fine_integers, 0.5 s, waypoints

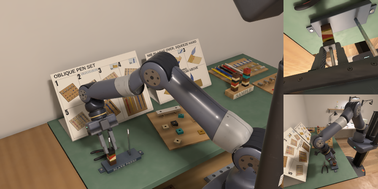R 517 217 89, -53 6 -85, -13 -99 1, 25. Base. Camera -283 668 876, 68 -52 -52, -63 -78 -4
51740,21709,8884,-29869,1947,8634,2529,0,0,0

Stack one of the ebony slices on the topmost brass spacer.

51750,21736,8429,-29885,1949,8626,3629,9,6,0
